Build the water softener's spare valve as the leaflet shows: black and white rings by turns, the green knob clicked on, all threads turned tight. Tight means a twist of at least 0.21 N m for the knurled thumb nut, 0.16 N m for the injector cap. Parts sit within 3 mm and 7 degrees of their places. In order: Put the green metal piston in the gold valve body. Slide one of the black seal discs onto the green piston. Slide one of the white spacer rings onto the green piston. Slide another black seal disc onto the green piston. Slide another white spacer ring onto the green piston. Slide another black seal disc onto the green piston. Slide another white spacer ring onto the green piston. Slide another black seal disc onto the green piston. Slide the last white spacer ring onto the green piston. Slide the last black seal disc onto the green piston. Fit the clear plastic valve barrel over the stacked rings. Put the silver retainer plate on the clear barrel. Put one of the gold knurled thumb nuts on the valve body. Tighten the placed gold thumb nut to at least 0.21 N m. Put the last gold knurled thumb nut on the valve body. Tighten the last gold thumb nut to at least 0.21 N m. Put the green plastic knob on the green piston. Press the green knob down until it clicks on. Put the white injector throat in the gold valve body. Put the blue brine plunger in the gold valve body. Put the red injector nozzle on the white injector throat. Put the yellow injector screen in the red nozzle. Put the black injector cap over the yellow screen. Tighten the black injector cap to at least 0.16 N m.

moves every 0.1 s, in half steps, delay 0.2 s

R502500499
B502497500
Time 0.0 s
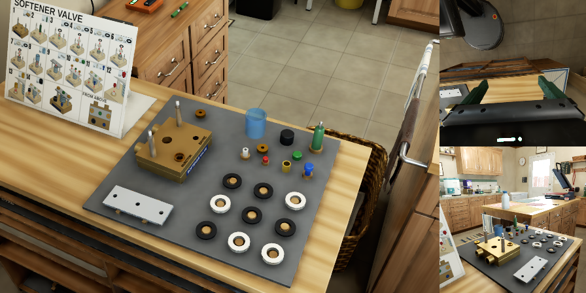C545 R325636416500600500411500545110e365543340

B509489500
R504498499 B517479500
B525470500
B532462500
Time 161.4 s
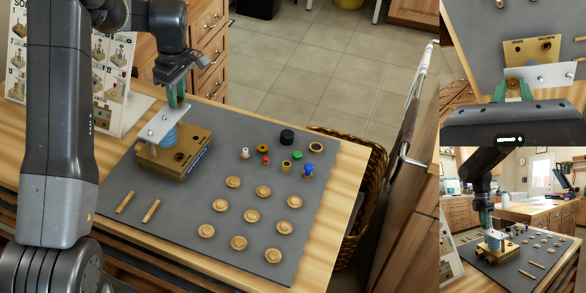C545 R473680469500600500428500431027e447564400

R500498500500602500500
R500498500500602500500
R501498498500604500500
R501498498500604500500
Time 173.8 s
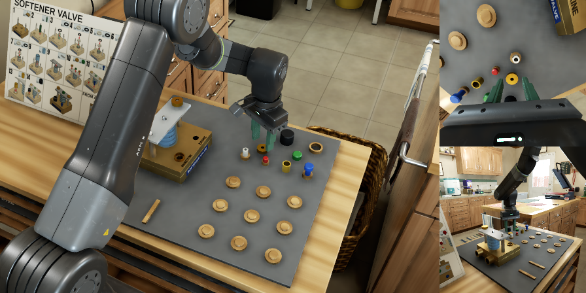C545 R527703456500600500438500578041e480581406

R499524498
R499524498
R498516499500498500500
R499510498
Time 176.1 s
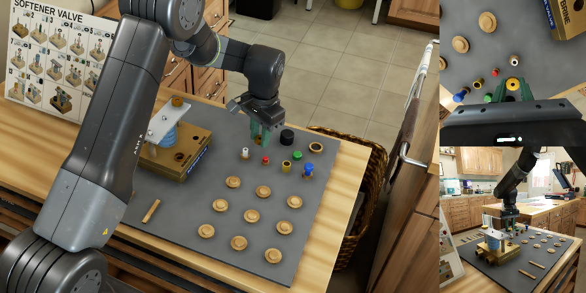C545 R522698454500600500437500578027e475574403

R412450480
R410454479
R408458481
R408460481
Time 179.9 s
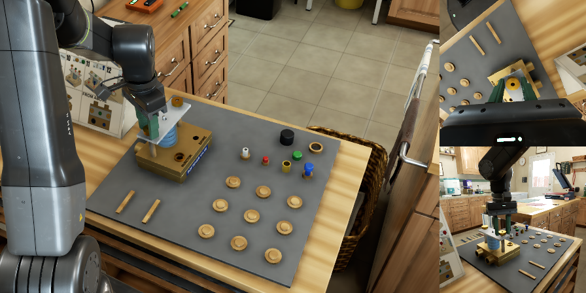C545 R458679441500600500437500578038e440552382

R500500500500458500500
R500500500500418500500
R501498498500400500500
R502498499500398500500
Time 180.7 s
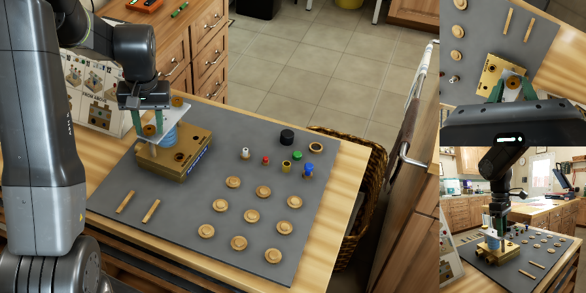C545 R458679442500600500402500479038e440552382

R501498498500396500500
R501500498500398500500
R501500498500398500500
R501498498500398500500
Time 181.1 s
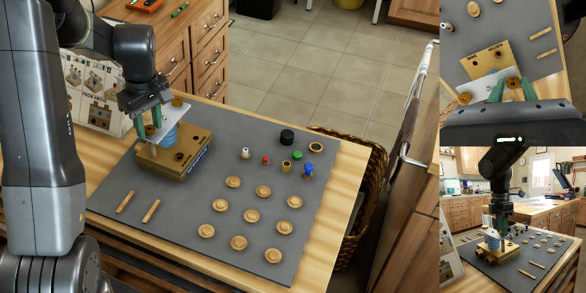C545 R458679442500600500446499416038e440552382

R501498498502398501500
R501498498502398501500
R501498498501398498500
R501498498501404498500
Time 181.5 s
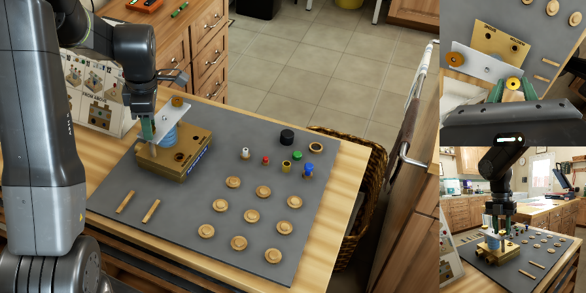C545 R458679442500600500521500402038e440552382

R499500498500440500500
hold
hold
R501498498500500500500
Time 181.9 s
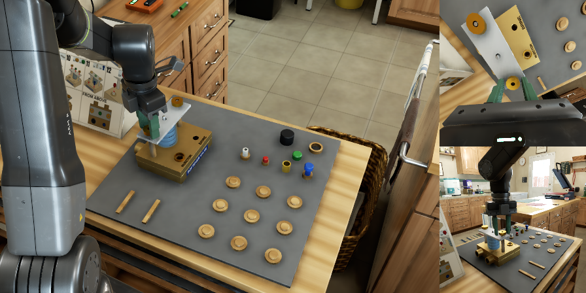C545 R458679442500600500562500422038e440552382

hold
R501498498500500500481
hold
hold
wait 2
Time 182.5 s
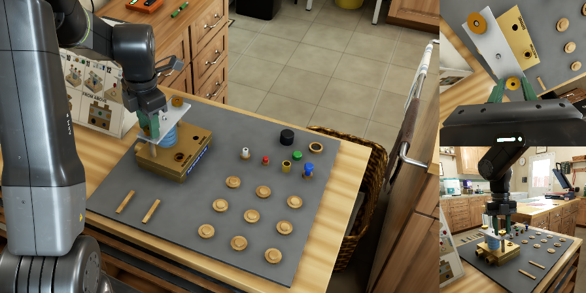C545 R458679442500600499563499422027e440552382

hold
R501500498502508501500
R501500498502544501500
R501500498500584500500
R499500498500600500500
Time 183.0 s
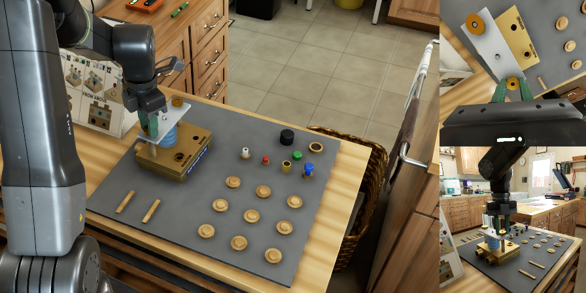C545 R458679442500600500551500414027e440552382

R499500498500604500500
R498500499500604500500
R500500500500604500500
R500500500502604501500
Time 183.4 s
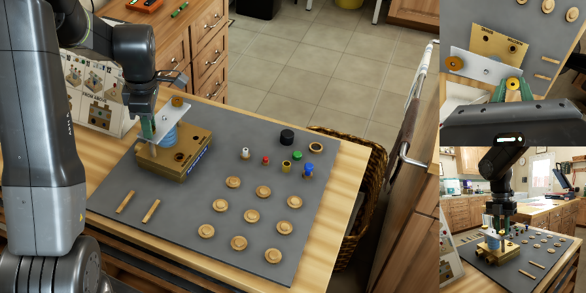C545 R458679442500600500466500406027e440552382

R500500500500604500500
R500500500500604500500
R500500500502606501500
R500500500500606500500
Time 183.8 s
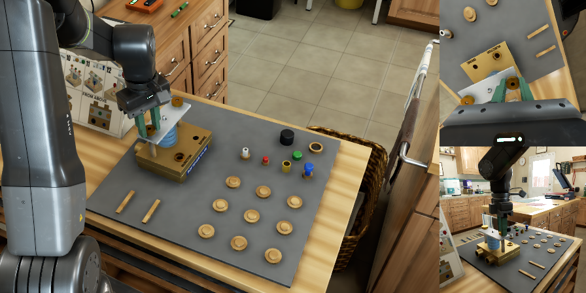C545 R458679442500600500409500459027e440552382

R500500500500604500500
R500500500502604501500
R500502500500604500500
R500502500500604500500
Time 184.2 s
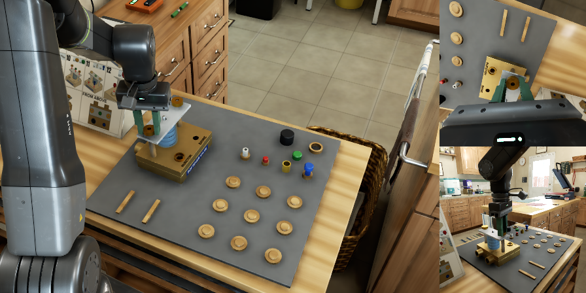C545 R458679441500600500404500527027e440552382

R500502500501604498500
R502502501501604498500
R502502501500604500500
R502502501500604500500
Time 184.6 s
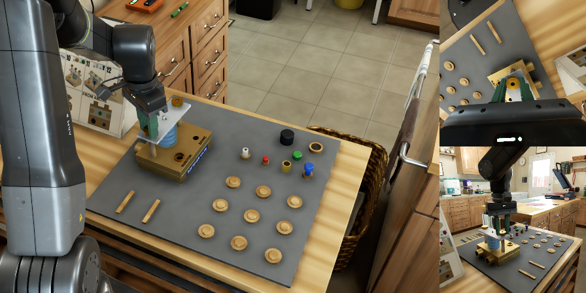C545 R458679442500600500461500592027e440552382

R502502499501604498490
R502502499501604498500
R502502499500606500500
R501502498500606500500
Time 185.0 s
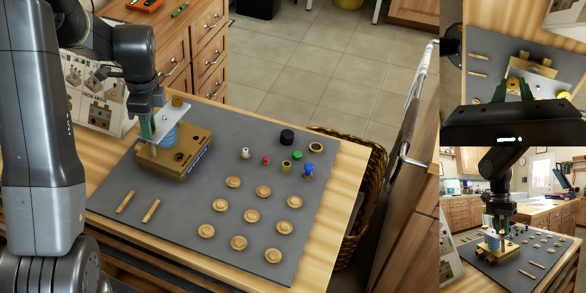C545 R458679442500600500539500592027e440552382

R501502498501604498500
R501502498500604500500
R501502498500596500500
R501502498500560500500
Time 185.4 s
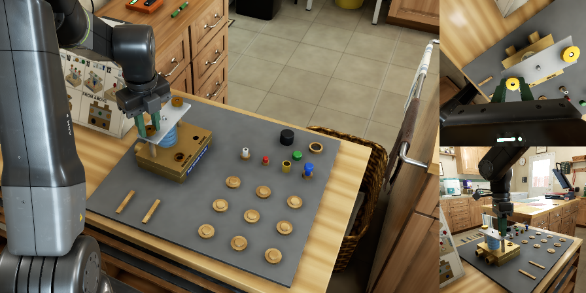C545 R458679442500600500593500537027e440552382

R501502498500522500500
hold
hold
R501502498500498500511
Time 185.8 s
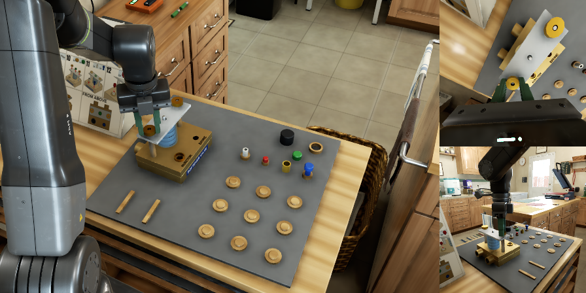C545 R458679442500600500598500520027e440552382

hold
hold
hold
R501500498500492500500
R501498498500456500500
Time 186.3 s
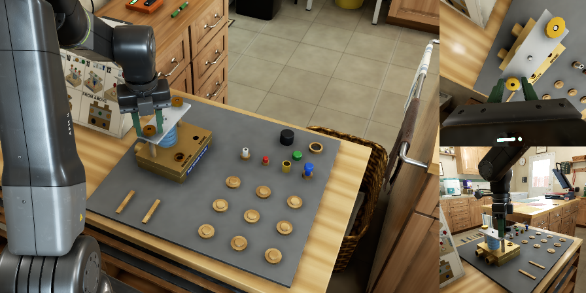C545 R458679442500600500598500520038e440552382

R501498498500418500500
R501498498500400500500
R499498498500398500500
R499498498500398500500
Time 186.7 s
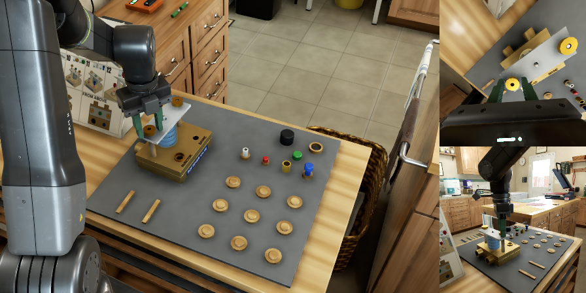C545 R458679442500600500568500573038e440552382

R501498496500398500500
R501500498500398500500
R501500498500398500500
R501498498500396500500
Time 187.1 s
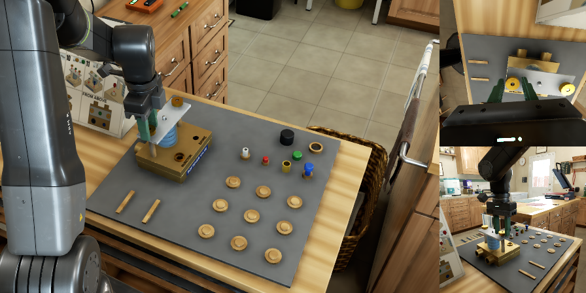C545 R458679442500600500506500600038e440552382

R501498498500396500500
R501498498500398500500
R501498498499398502500
R501498498499398502500
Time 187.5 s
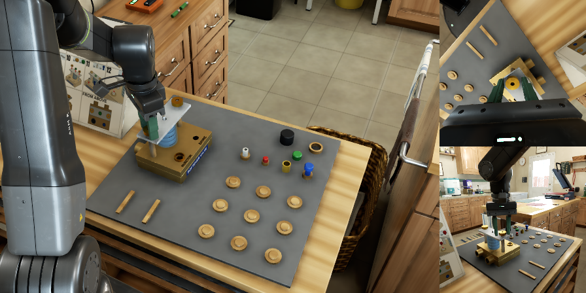C545 R458679442500600500427500568038e440552382

R501500498500398500500
R499500498500398500500
R499498498500396500500
R501498498500396500500
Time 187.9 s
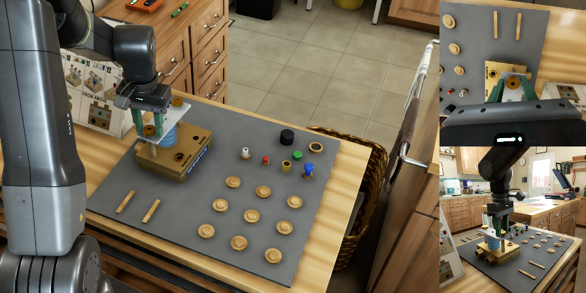C545 R458679442500600500400500506038e440552382

R501498498500398500500
R501498498502398501500
R501498498502398501500
R501498496500398500500
